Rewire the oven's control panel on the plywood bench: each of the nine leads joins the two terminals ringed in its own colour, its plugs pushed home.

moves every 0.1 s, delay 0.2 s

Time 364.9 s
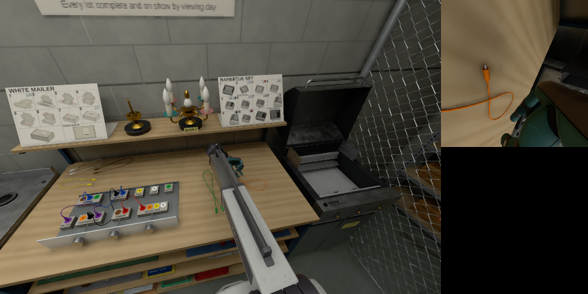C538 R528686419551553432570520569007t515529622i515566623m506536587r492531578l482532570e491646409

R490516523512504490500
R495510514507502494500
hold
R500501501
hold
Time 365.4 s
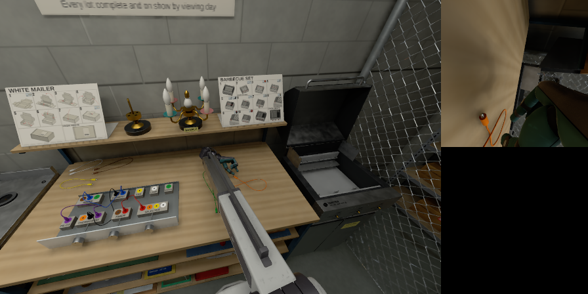C538 R524693429556556438576496565007t515529622i515566623m506536587r492531578l482532570e484657417

hold
R500491499499499501500
R500479498498499502500
R497479490492496507500
R494489479484491513500
R491496472480486518500
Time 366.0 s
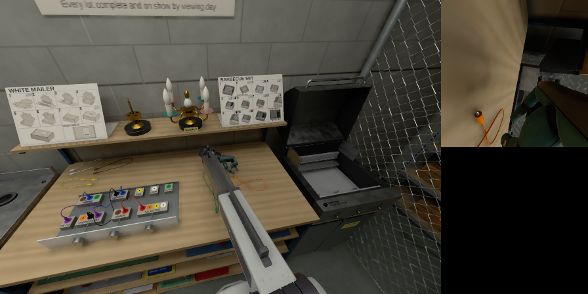C538 R523689429556556438575498566007t515529622i515566623m506536587r492531578l482532570e483653417

R490499471479484519500
R489499471480483519500
R488499472481482519500
R488499472483481519500
R488498472484480519500
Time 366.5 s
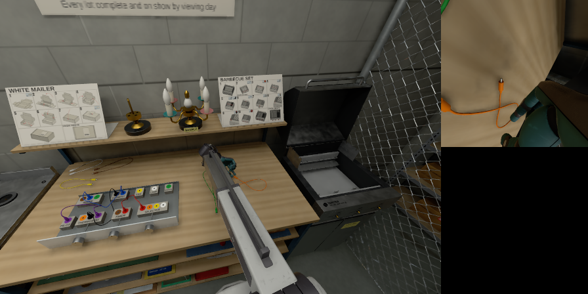C538 R517685413556550435547546576007t515529622i515566623m506536587r492531578l482532570e487640401

R487497473485479519500
R487497473486478519500
R486496474488477519500
R485496474490476519500
R485496474491475519500
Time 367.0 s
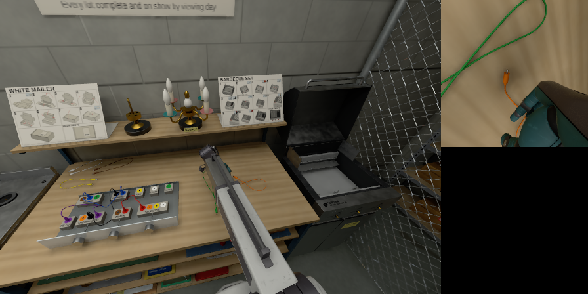C538 R511684400563553443501573569007t515529622i515566623m506536587r492531578l482532570e491633388

R485495474493475519500
R484494475495475518500
R483493476496474518500
R484493477497475517500
R486493480499479515500
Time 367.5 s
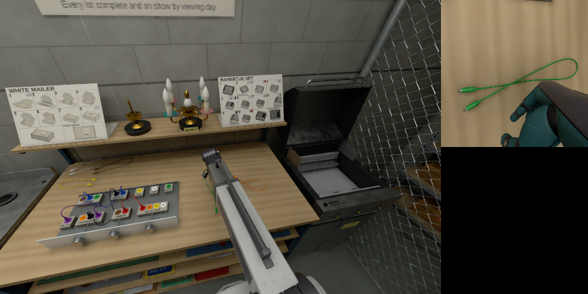C538 R501682385564570468443571542007t515529622i515566623m506536587r492531578l482532570e496625368

R488495485500483512500
R491496489500487509500
R495498494500493506500
hold
R501500501
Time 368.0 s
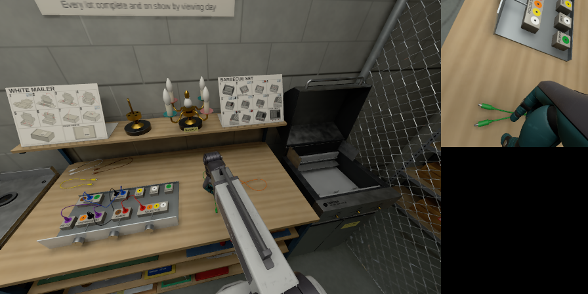C538 R494679377554583487419556519007t515529622i515566623m506536587r492531578l482532570e499622359

R501500501500500500500
hold
hold
B499498500
B498493500
B496485500
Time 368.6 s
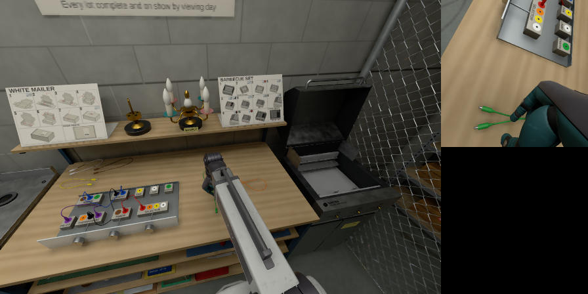C538 R494679377553584489418554517007t515529622i515566623m506536587r492531578l482532570e500622358

B493477500
B490471500
B488464500
B487458500
B486453500
